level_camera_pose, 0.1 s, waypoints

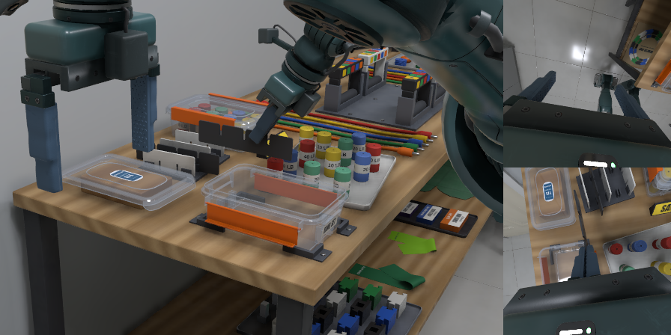R 26 344 1035, -46 86 24, 46 0 89, 2. L -127 213 563, 0 100 0, 50 0 86, 110. Base. Camera 1213, 1 36 93, 100 -4 0
R506586509454586524546500589002 L468553391500600500550500586110 B500500500

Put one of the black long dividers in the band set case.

R516587492455586524548501588000
